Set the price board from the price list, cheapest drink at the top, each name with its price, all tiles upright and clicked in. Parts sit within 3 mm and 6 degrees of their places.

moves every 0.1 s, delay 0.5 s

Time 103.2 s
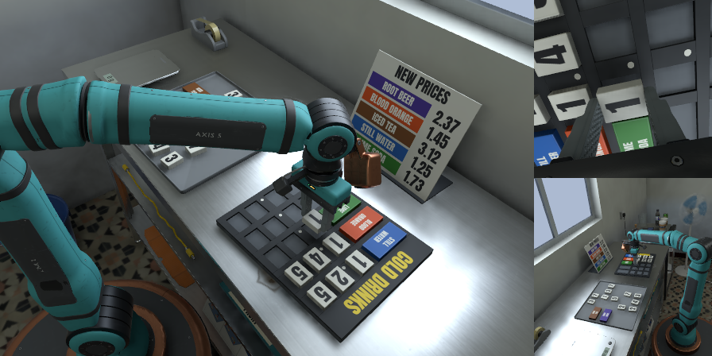C545 R530674392500600500432500573043

R499512499
R499511500
R499512500
R499513500
R499514500
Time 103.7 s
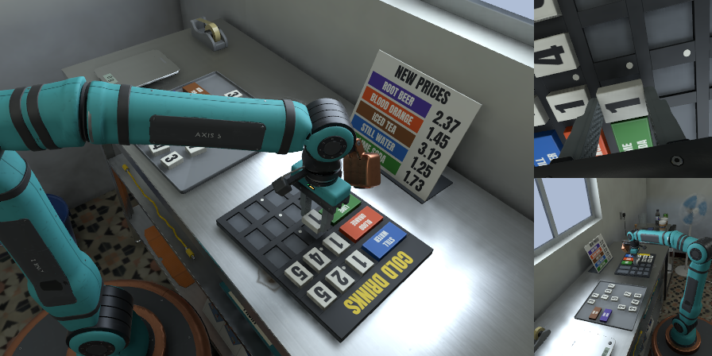C545 R530675392500600500433500574043

R498515500
R498516500
R498515500
R499507500
R499500500
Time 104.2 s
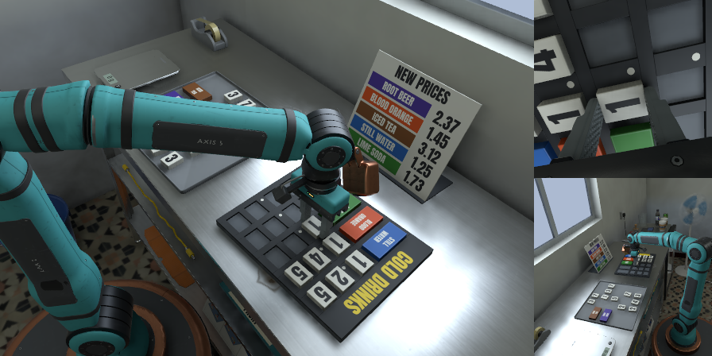C545 R530679392500600500433500574043

R499498500
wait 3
R498497500500500500510
R498497500500500500507
hold
hold
R499496500
R499489500
R498481501500499500500
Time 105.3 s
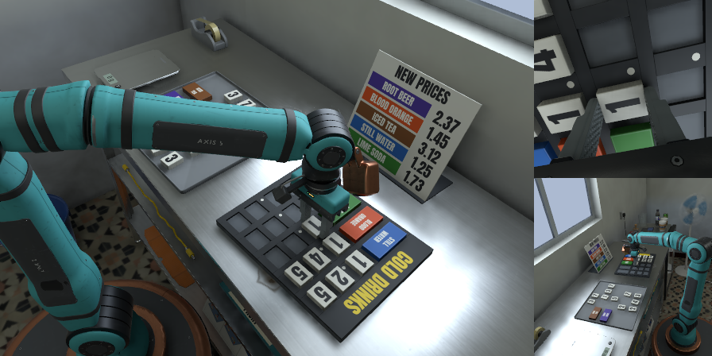C545 R530679392500600500433500574050

R497474505500497500500
R492475515500492500500
R486479530500484500500
R478486547500474500500
R470492564500464500500
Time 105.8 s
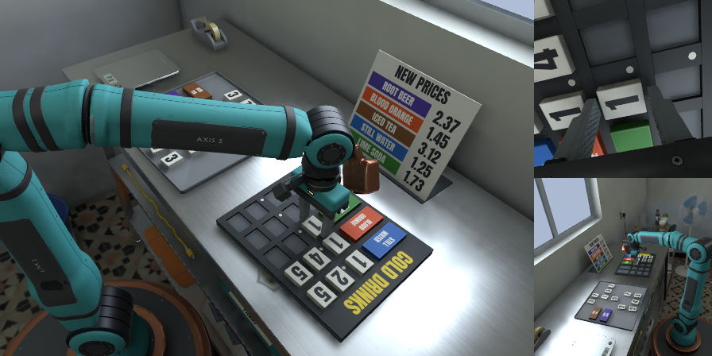C545 R530676392500600500433500574050

R465497575500458500500
R462499581501455500500
R462499582501454500500
R462499582501454500500
R462501582501455501500
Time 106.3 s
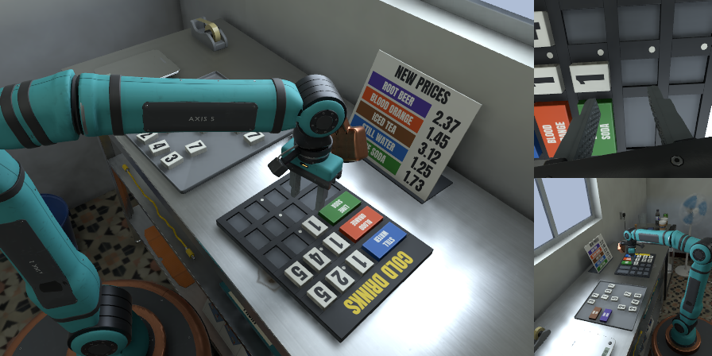C545 R523668407500600499415500552050

R462504580501456501500
R466507572501460501500
R472509560501466501500
R480508542501476501500
R488507525501486501500
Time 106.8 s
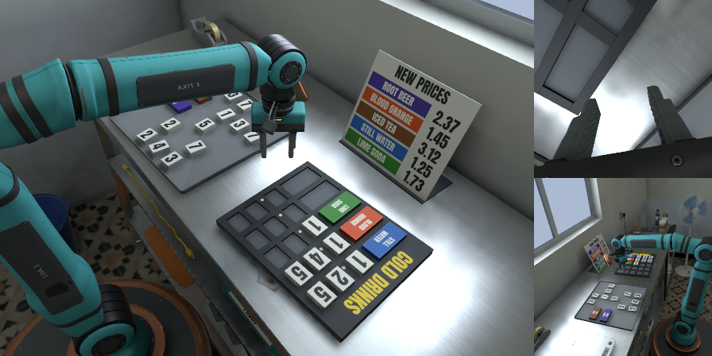C545 R508668442501600499401500486050

R495505511
R498502504501498500500
hold
hold
hold
